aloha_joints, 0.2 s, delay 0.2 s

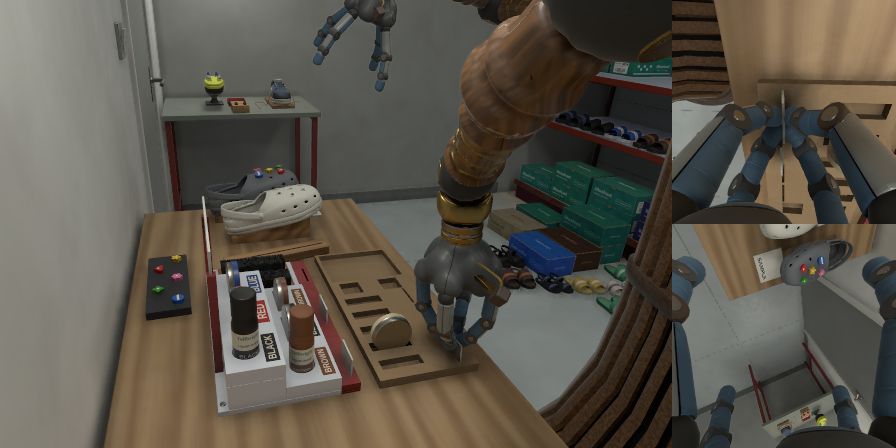R joints 83 90 -71 127 79 -96 83, 591 -475 415, 37 -17 -91, 67 -63 39, 195, tips 0 -110 179, 109 0 179, 0 109 179, -109 0 179. L joints 35 96 -128 131 71 -57 -22, 430 124 48, -6 -1 -100, 50 87 -4, 2, tips 0 11 178, 11 -1 178, 1 -11 178, -11 1 178. Torso joints 368. Camera 646 774 531, -3 -91 -40, -100 2 3
[0.614, 1.669, -2.236, 2.279, 1.241, -0.987, -0.383, 0.01, 0.000, 0.011, 0.178, 0.011, -0.001, 0.178, 0.001, -0.011, 0.178, -0.011, 0.001, 0.178, 1.448, 1.575, -1.240, 2.211, 1.382, -1.668, 1.451, 1.00, 0.000, -0.110, 0.179, 0.109, 0.000, 0.179, 0.000, 0.109, 0.179, -0.109, 0.000, 0.179, 0.368]

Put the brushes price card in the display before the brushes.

[0.658, 1.738, -2.153, 2.362, 1.243, -1.000, -0.350, 0.00, 0.000, -0.007, 0.166, -0.015, 0.000, 0.160, 0.000, 0.016, 0.159, 0.015, 0.000, 0.159, 1.448, 1.575, -1.240, 2.212, 1.382, -1.668, 1.451, 1.00, 0.000, -0.110, 0.179, 0.109, 0.000, 0.179, 0.000, 0.109, 0.179, -0.109, 0.000, 0.179, 0.368]
